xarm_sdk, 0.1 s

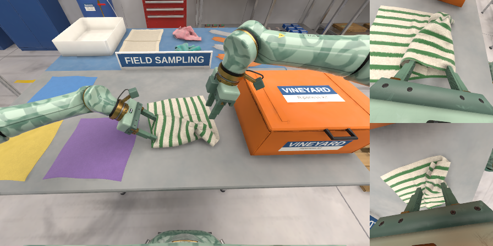R 496 -87 121, 0 22 -98, -100 -8 -2, 47. L 484 113 34, 1 -72 -69, -100 -1 0, 76. Base. Head 0 52. Camera 161 0 470, 62 0 -78, 0 -100 0
right.set_servo_cartesian([495.7, -86.7, 120.8, -178.8, 12.7, -85.3])
right.set_gripper_position(365)
left.set_servo_cartesian([483.6, 113.5, 34.5, 179.9, -46.2, -89.2])
left.set_gripper_position(587)
base.move(0.0, 0.0, 0.0)
head.move(0.0, 51.5)

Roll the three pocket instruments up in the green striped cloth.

right.set_servo_cartesian([501.3, -85.5, 120.3, -178.0, 11.5, -79.1])
left.set_servo_cartesian([484.2, 126.5, 42.9, 180.0, -46.1, -89.4])
